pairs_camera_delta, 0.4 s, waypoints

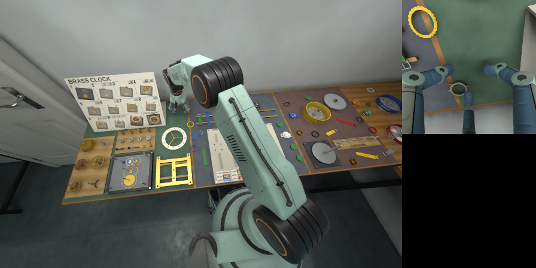R -126 -152 831, 0 45 89, -82 -51 26, 54, tips 0 -35 147, 30 17 146, -30 17 146. Base. Head -6 63. Camera 1510, 0 -46 -89

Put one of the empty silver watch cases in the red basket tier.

position x=+10 y=-14 z=+8 rotation rx=+0.0 ry=-12.1 rz=-23.7 grip=+1 thumb thumb_x=+0 thumb_y=+0 thumb_z=+0 index index_x=+0 index_y=+0 index_z=+0 middle middle_x=+0 middle_y=+0 middle_z=+0 | base forward=+0 left=+0 turn_left=+0.0
